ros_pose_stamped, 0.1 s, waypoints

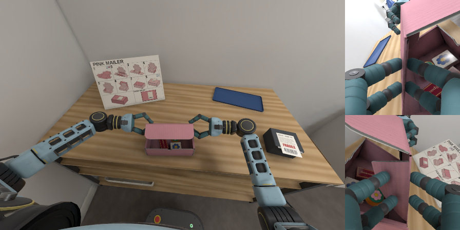R 481 -30 941, 8 98 -20, 78 7 62, 24, tips 19 -24 130, 19 17 129, -19 16 129, -19 -14 129. L 467 160 940, 25 -95 -21, -79 -7 -61, 2, tips 18 12 126, 19 -6 125, -19 -6 124, -19 10 126. Base. Head 8 48. Camera 131 12 1395, 66 9 -74, 14 -99 0
right_pose: {position: {x: 0.4810, y: -0.0297, z: 0.9408}, orientation: {x: -0.360, y: -0.686, z: -0.581, w: 0.248}}
right_gripper: {position: 0.0242}
right_thumb: {thumb_x: 0.0190, thumb_y: -0.0238, thumb_z: 0.1299}
right_index: {index_x: 0.0186, index_y: 0.0165, index_z: 0.1288}
right_middle: {middle_x: -0.0186, middle_y: 0.0164, middle_z: 0.1289}
right_ring: {ring_x: -0.0186, ring_y: -0.0145, ring_z: 0.1287}
left_pose: {position: {x: 0.4669, y: 0.1598, z: 0.9404}, orientation: {x: 0.424, y: -0.652, z: 0.598, w: 0.196}}
left_gripper: {position: 0.0019}
left_thumb: {thumb_x: 0.0184, thumb_y: 0.0119, thumb_z: 0.1257}
left_index: {index_x: 0.0186, index_y: -0.0063, index_z: 0.1250}
left_middle: {middle_x: -0.0186, middle_y: -0.0062, middle_z: 0.1243}
left_ring: {ring_x: -0.0186, ring_y: 0.0098, ring_z: 0.1260}
base: {forward: 0.0000, left: 0.0000, turn_left: 0.000}
head: {pan: 0.139, tilt: 0.837}

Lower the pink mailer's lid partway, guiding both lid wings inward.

right_pose: {position: {x: 0.4815, y: -0.0295, z: 0.9407}, orientation: {x: -0.364, y: -0.685, z: -0.580, w: 0.250}}
right_gripper: {position: 0.0211}
right_thumb: {thumb_x: 0.0190, thumb_y: -0.0218, thumb_z: 0.1309}
right_index: {index_x: 0.0186, index_y: 0.0151, index_z: 0.1301}
right_middle: {middle_x: -0.0186, middle_y: 0.0139, middle_z: 0.1293}
right_ring: {ring_x: -0.0186, ring_y: -0.0141, ring_z: 0.1289}
left_pose: {position: {x: 0.4668, y: 0.1594, z: 0.9399}, orientation: {x: 0.424, y: -0.651, z: 0.597, w: 0.198}}
left_gripper: {position: 0.0141}
left_thumb: {thumb_x: 0.0184, thumb_y: 0.0196, thumb_z: 0.1298}
left_index: {index_x: 0.0186, index_y: -0.0127, index_z: 0.1290}
left_middle: {middle_x: -0.0186, middle_y: -0.0127, middle_z: 0.1294}
left_ring: {ring_x: -0.0186, ring_y: 0.0130, ring_z: 0.1290}
base: {forward: 0.0003, left: 0.0004, turn_left: -0.001}
head: {pan: 0.125, tilt: 0.837}
